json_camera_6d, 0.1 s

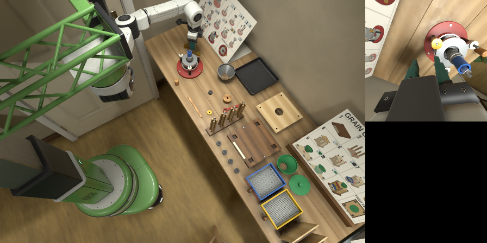R 64 -441 1327, 4 37 93, -26 90 -35, 39. Base. Camera 1203, -4 -36 -93
{"arm": {"position": [0.064, -0.441, 1.327], "rotation": [0.964, 0.230, -0.131, -0.262, 0.900, -0.347], "gripper": 0.039}, "base": [0.000, 0.000, 0.000]}

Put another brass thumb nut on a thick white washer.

{"arm": {"position": [0.048, -0.464, 1.337], "rotation": [0.980, -0.196, 0.036, 0.196, 0.911, -0.363], "gripper": 0.039}, "base": [0.000, 0.000, 0.000]}
